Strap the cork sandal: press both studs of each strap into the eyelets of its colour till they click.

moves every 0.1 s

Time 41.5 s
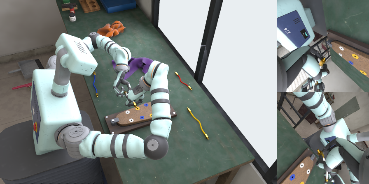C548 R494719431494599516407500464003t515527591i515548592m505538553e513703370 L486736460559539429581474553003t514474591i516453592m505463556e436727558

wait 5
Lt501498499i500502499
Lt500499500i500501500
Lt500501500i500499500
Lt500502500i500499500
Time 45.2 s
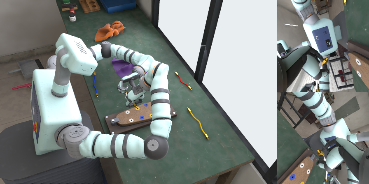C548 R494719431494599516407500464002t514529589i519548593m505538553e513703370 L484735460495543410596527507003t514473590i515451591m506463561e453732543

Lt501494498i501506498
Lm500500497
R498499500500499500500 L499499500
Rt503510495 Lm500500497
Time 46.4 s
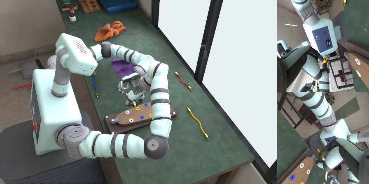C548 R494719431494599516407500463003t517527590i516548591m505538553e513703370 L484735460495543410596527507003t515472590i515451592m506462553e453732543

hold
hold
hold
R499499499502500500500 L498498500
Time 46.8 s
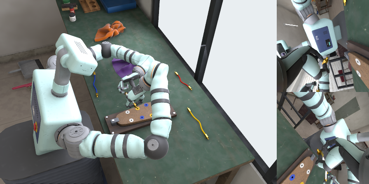C548 R494719431494599516407500463003t517527590i519548591m505538553e513703370 L484735460495543410596527507003t515472590i515451592m506462553e453732543

R499500499505500501500 L498497500t501491496i502509495
R499502499510500504500 L499496500t501489495i502510494
R499505498516500506500 L499495500t501488495i502511494
R499507497520500507500 L498494500
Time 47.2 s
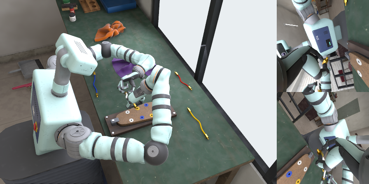C548 R494720432490596527407501463003t517527590i519548592m505538553e513709365 L484734461495543410596527507003t515472590i515451591m506462553e453732543

R499507498521500507500 L498493500
R499507498521500507500 L498492500i502512493
R499508498522500508500 L498493500
R499509499522500508500 L498493500
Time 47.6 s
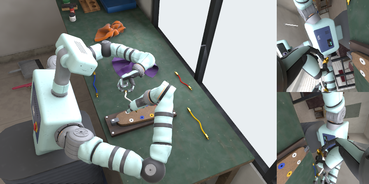C548 R494724431480581556407503463003t517527590i519548592m505538553e510720354 L484732461495544410596527507002t515472591i518452592m506462553e453731543

R499509499521500507500 L499493500
R498508501518499506500 L499495499501500500500
R498507503514497505500 L499496498503498499500
R497507505506495502500 L499498496506496497500
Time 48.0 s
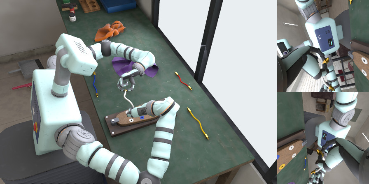C548 R494728432471556577407504463003t517527590i519548592m505538553e506730348 L484730460496546411596526509002t514472591i520452592m506462553e454729543

R496506508499493500500 L500501493508495496500
R495506510496491498500 L500503492509495496500t503488494
R495506511494490497500 L500504491510494496500
R495506510493491497500 L501504490510493495500
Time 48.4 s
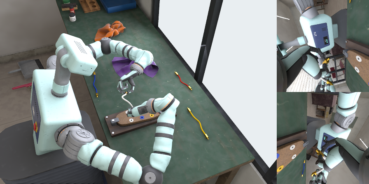C548 R493731435464559572412504453003t517527590i519548591m505538553e510730355 L485732458504555417596520518002t514472591i520452592m506462553e454725543

R494506510493491497500 L501504490510493495500
R494505510493491496500 L501504489510494495500
R495505510494491496500 L501504490510494495500
R496505510494492497500 L501504491509494495500t504488493i498512492
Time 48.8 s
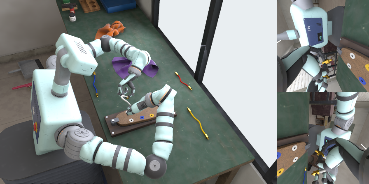C548 R491734440456568558421502439003t517527590i519548591m505538553e513727365 L486735453518568429595507530002t514472591i520452592m506462553e455720542

R496505509494493497500 L500503491508494496500
R496503506496495498500 L500502494506496498500
R497501503498497499500 L500500497504498499500i501511494
L499499498
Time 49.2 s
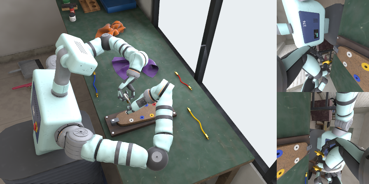C548 R490737442453573550426500432003t517527591i519548592m505538553e515726371 L487737451525573436593500536003t517472591i516452592m506462553e456717541

Rt503512494i499489494
Lt499487493
hold
Ri501491495
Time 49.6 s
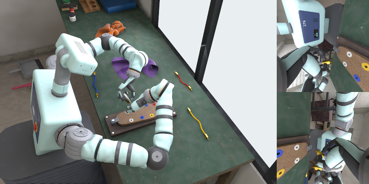C548 R490737442454573550427500432002t518527591i516548592m505538553e515726371 L487737451525573437593500536002t516473591i522453592m506462553e456717541

hold
R498500501 L499500500
R498502501 L499501500
R498505500501500500500 L499505500499500499500
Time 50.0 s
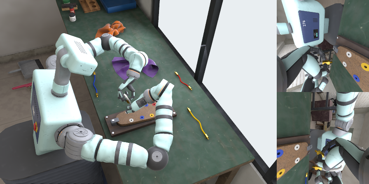C548 R490737442454573550426500432002t519528590i516548592m505538553e515726371 L487737451525573437593500536002t515473592i522453592m506462553e456717541

R498508500502500501500 L498509499497500498500
R498511500503500503500 L498511499496500498500
R499513500504500504500 L499512500494500498500
R499513500505500505500t499510495i501490494 L499513500493500497500
